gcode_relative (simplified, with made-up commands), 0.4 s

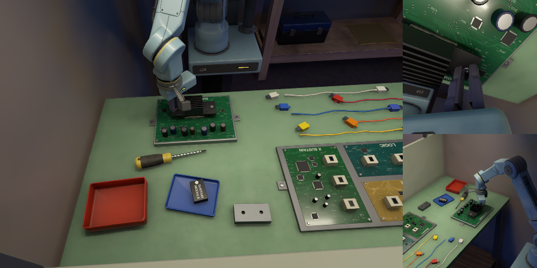R 549 -151 51, 0 0 -100, 63 -78 0, 9. Camera 1055 -79 570, -61 1 -79, 5 100 -3

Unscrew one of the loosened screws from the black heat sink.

G91 G1 X1.7 Y3.7 Z0.1 A0.2 B0.0 C50.5 S0.1
